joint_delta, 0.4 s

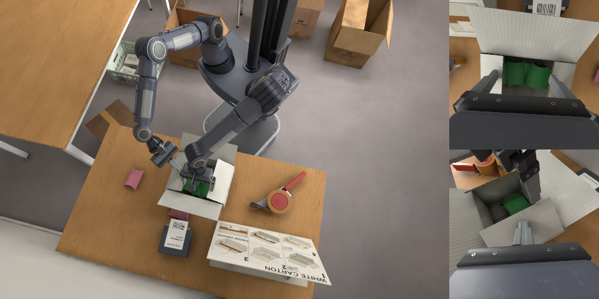R joints -11 68 7 61 28 50 83, 594 119 140, -3 74 -67, 100 4 0, 0. L joints -2 42 1 84 140 -48 54, 590 231 161, 22 13 -97, 47 -88 -1, 110. Torso joints 504. Base. Camera 688 476 1226, -25 -24 -94, -67 74 -1

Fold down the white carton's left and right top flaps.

R505532505499504475481501 L492550492489485534532500 B500500500
